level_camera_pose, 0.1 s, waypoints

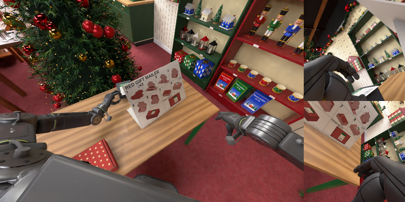R 315 465 221, 20 98 1, -15 2 99, 79, tips 13 -6 104, 18 85 105, 3 85 105, -11 85 102, -23 85 87. L -214 573 484, 52 56 64, -11 79 -60, 31, tips 13 -19 104, 20 -61 105, 5 -63 105, -8 -34 55, -18 -33 50. Base. Head 15 52. Camera 683, 0 78 62, 100 0 0
R579616305520598501485502599079t500500500i500500500m500500500r500500500l500500500 L447643371552556564489579440031t500500500i500500500m500500500r500500500l500500500 B500500500 E500500

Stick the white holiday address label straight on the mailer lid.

R579616305519598501484502599080i500499500 L452650376551557564489578439012t501484496i499510498m500510498r500500499l500501500 B500500499 E498500
